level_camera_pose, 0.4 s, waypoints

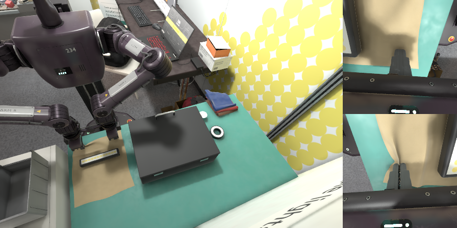R -419 835 364, -5 100 -2, 37 0 -93, 1. L -260 834 425, 0 100 0, -36 0 93, 0. Base. Camera 848, 5 82 58, 100 -6 0
R395709341495600498537500407001 L435709356500600500464500593000 B500500500

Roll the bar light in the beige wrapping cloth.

R395709341495600498537500407000 L435707357500600500464500593018
